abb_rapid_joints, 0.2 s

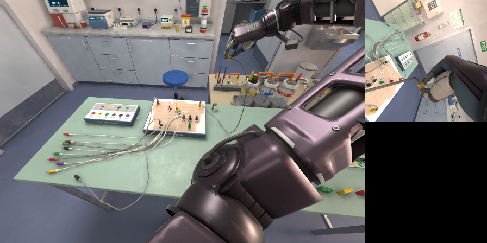R joints 38 142 -68 85 8 67 64, 223 -554 1222, 44 -17 -88, 74 63 24, 0, tips 8 31 103, 13 49 105, 6 38 53, -8 36 47, -18 35 43. Torso joints 692. Base. Head -56 48. Camera 93 -70 1412, 37 -56 -74, -83 -55 0
MoveAbsJ [37.7,142.1,-68.1,85.5,7.7,67.2,64.2], vmax, fine, tool0;
g_MoveTo 0.1;
Set_thumb [7.7,30.7,103.3];
Set_index [13.4,48.8,104.6];
Set_middle [5.8,37.9,52.7];
Set_ring [-8.5,35.9,46.9];
Set_little [-18.4,35.1,43.0];
Set_torso [692.1];
Set_base [0.0,0.0,0.0];
Set_head [-56.5,47.6];

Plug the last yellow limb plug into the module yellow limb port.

MoveAbsJ [37.6,142.0,-68.0,85.5,7.7,67.1,64.3], vmax, fine, tool0;
g_MoveTo 0.0;
Set_thumb [10.6,39.3,100.7];
Set_index [14.8,40.9,101.7];
Set_middle [5.7,37.9,52.7];
Set_ring [-8.6,36.1,47.4];
Set_little [-18.0,34.2,43.1];
Set_base [1.8,0.4,0.2];
